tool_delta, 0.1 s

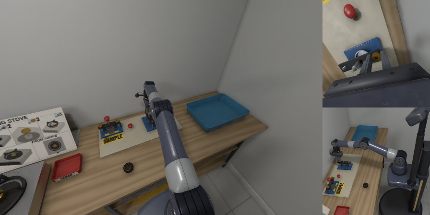R -117 656 733, -15 99 -5, -31 0 95, 27. Base. Camera 759, 0 65 76, 100 0 0

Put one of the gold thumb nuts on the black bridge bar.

R500499501500500500491 B500500500
